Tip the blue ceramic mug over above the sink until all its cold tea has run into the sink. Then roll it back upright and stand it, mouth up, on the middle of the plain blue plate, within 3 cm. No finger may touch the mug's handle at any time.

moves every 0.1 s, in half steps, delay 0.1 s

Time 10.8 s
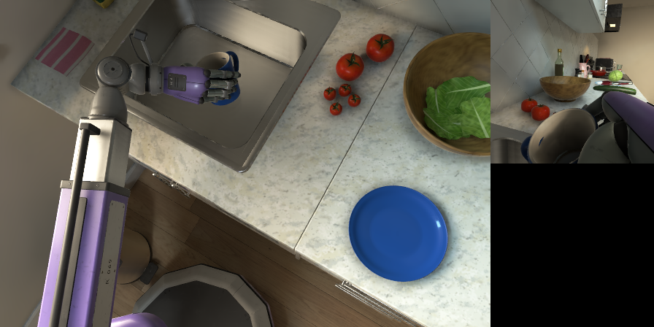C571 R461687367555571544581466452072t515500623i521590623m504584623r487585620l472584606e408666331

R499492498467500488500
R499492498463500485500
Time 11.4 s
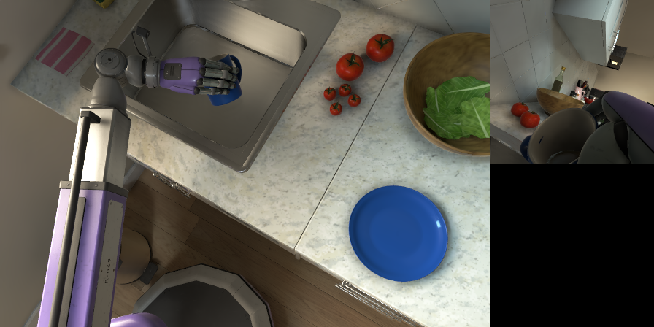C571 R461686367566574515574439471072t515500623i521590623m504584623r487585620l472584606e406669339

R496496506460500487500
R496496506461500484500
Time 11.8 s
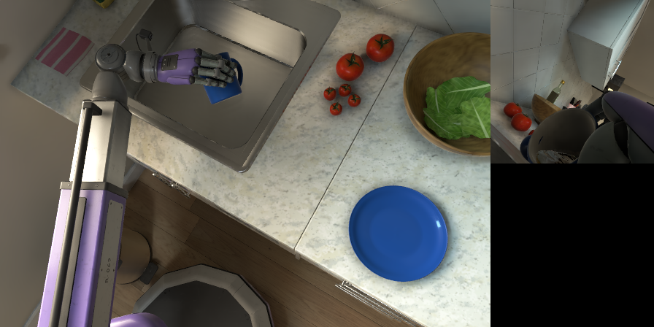C571 R461686368573568495567427490072t516500623i521590623m504584623r487585620l472584606e404673344

R496496510460500487500t500544491
R496496510462500486500
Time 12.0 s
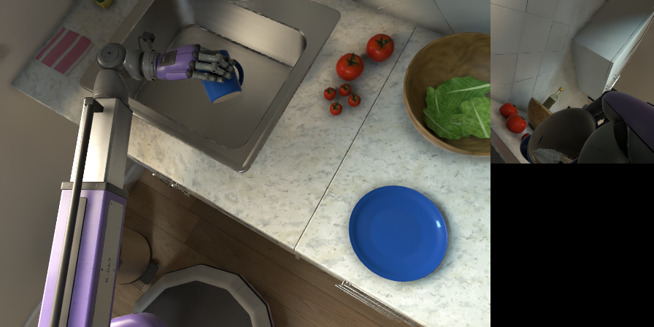C571 R461685368576564488565424497072t516500623i521590623m504584623r487585620l472584606e404674345

R495494513462500486500
R495494513461500484500
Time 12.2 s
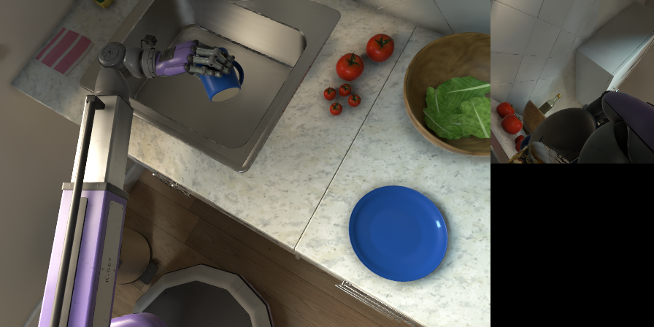C571 R460685369578559480561421508072t516500623i521590623m504584623r487585620l472584606e403676348

R495492513461500484500
R495492513462500486500
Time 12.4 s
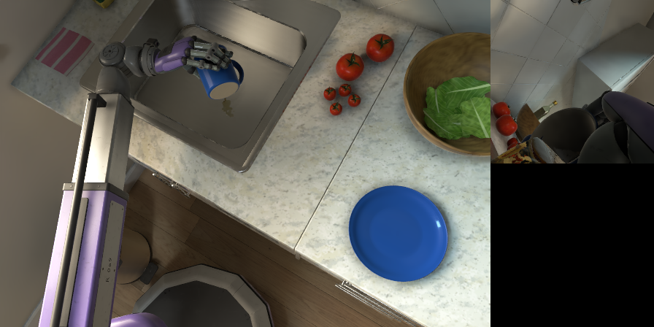C571 R460684371582549470556420521072t516500623i521590623m504584623r487585620l472584606e402680351

R495492513462500486500
R495492513462498486500
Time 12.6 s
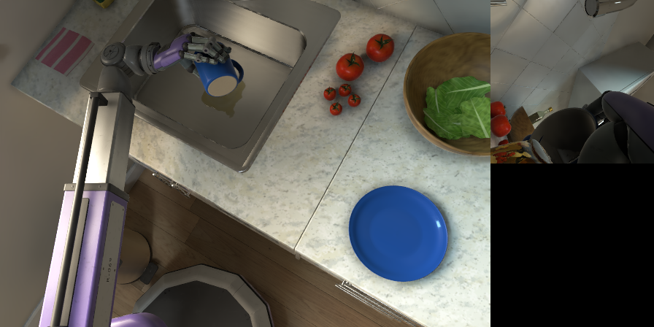C571 R459683372584541464553421532072t516500623i521590623m504585623r487585620l472584606e401682353

R495494513464498487500
R496494510469500489500
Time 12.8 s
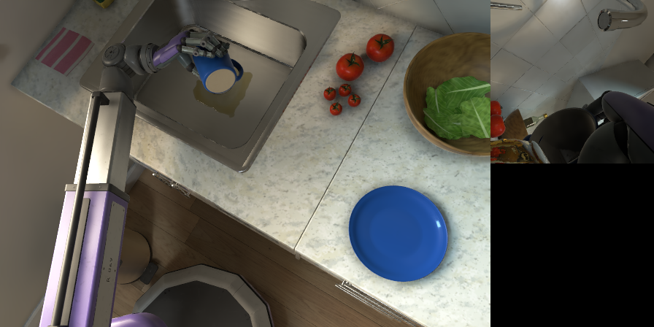C571 R459683373585535461550423540072t516500623i521590623m504585623r487585620l472584606e401683353

R498496505482500492500
R500496500492500497500
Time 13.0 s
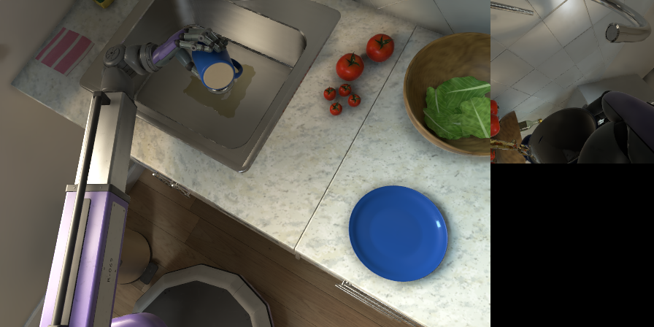C571 R458682374586528457547426547072t516501623i521590623m504585623r487585620l472584606e401685354

Rt498543491
hold
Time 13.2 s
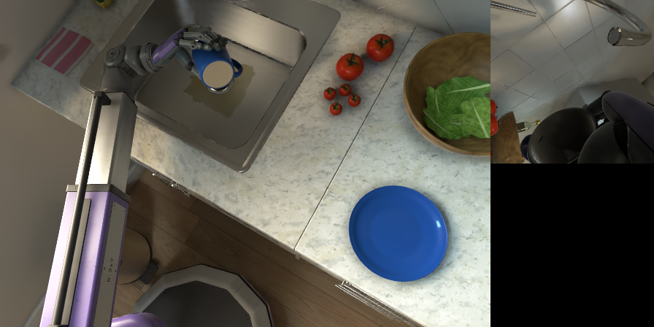C571 R458682374586526457547426549072t516501623i521590623m504585623r487585620l472584606e401685354

hold
hold
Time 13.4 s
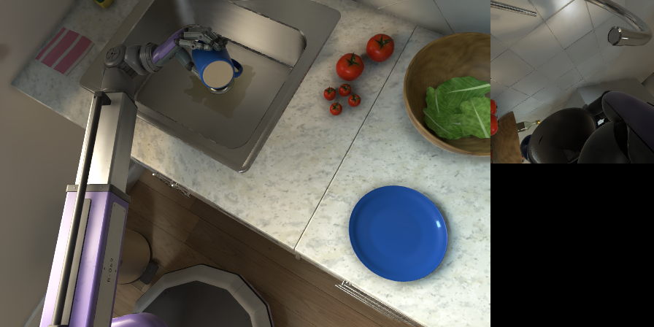C571 R458682374586526457547426549072t515501623i521590623m504585623r487585620l472584606e401685354

hold
R501496497
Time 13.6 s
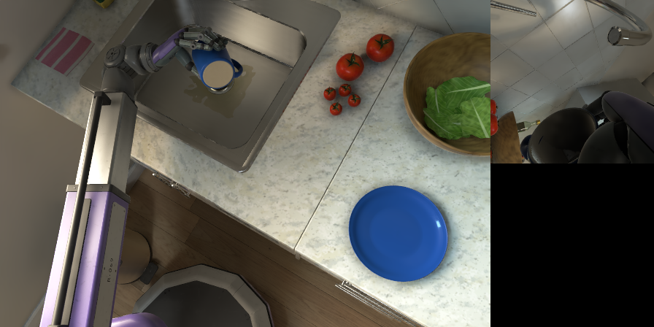C571 R458682374586526457547426548072t515501623i521590623m504585623r487585620l472584606e401685354

hold
hold
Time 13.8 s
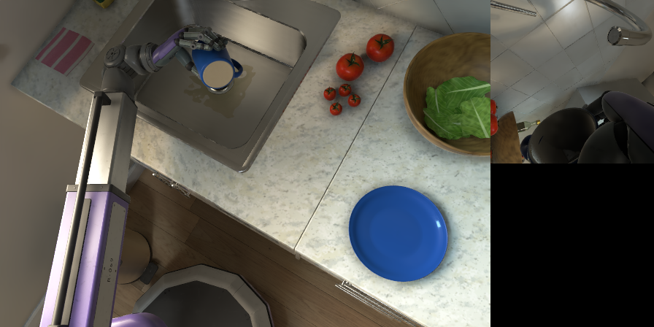C571 R459682374586526457547426548072t515501623i521590623m504585623r487585620l472584606e401685354

hold
R501492493508500503500
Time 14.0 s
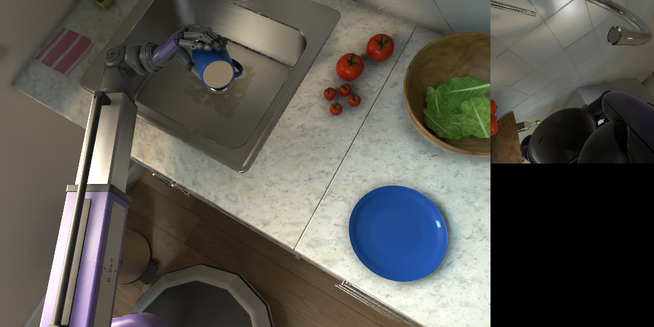C571 R459682374586526457547426548072t515501623i521590623m504585623r487585620l472584606e401685354

R504486490516500506500
R506478484529500512500
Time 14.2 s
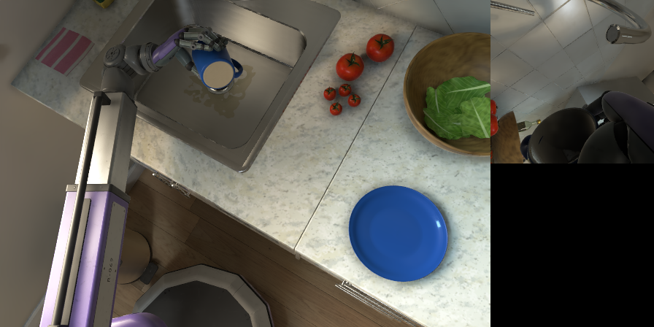C571 R459682374586529458547425546072t515501623i521590623m504585623r487585620l472584606e401685354

R509474479538500514500
R513472473549500519500
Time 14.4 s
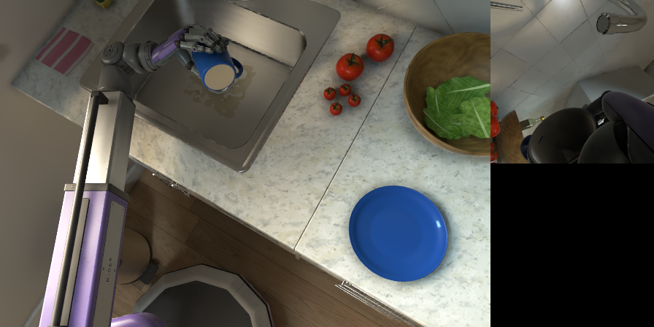C571 R459679372584539463551422535072t515501623i521590623m504585623r487585620l472584606e402679352

R515472468554502521500
R518476466557504522500
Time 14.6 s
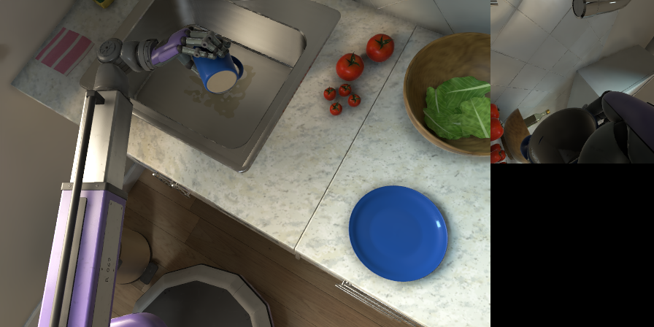C571 R461678370582548469555420524072t515501623i521590623m504585623r487586620l472584606e402676351

R520480465558506519500
R523488462558506519500
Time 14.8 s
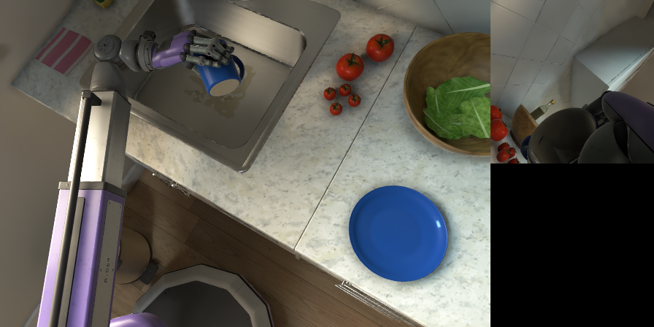C571 R463676367577561481562422504072t515501623i521590623m504585623r487586620l472584606e405668346

R526492459558508519500
R532494456558508519500
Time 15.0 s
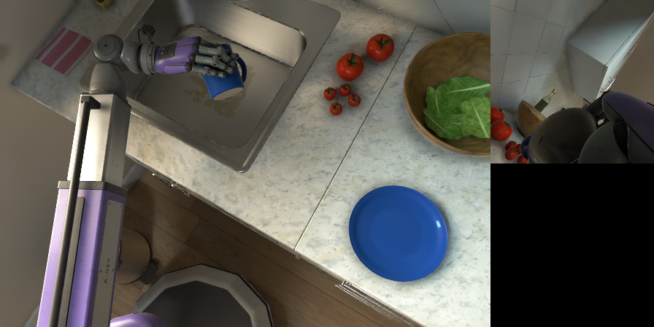C571 R465676363573568492567427487072t514501623i521590623m504585623r487586620l472584606e407664342

R533498456558510519500
R538502451557512517500
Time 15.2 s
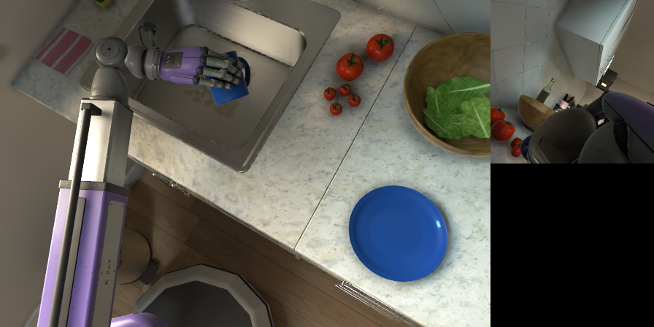C571 R468676359568573505571436471072t514501623i521590623m504585623r487586620l472584606e411661337

R543504447558514515500
R550506442557516513500
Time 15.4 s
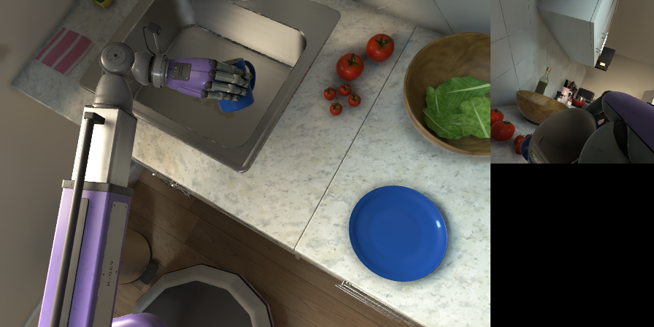C571 R471677356566574514572444459072t514501623i521590623m504585623r487586620l472584606e413660334

R554508438557516513500
R563512432557518511500
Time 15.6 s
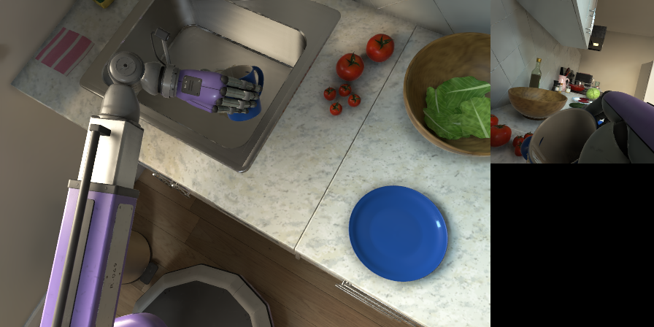C571 R476678351564573525571456445072t513501623i521590623m504585623r487586620l472584606e417659328

R571512427558520508500t502542492i501481501m500485498r501493500
R583512420555522507500
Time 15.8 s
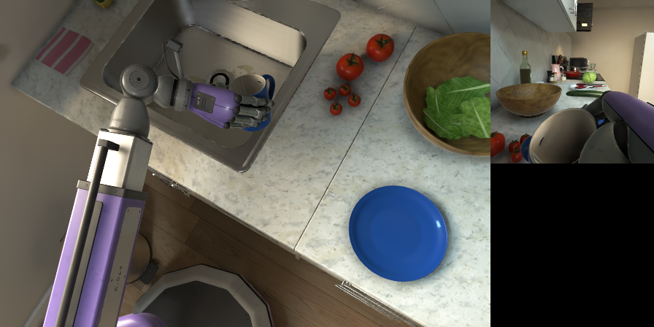C571 R482679345563569536569471434072t513501623i521590623m504585623r487586620l472584606e422659320

R594512413552522504500
R600510408542522502500
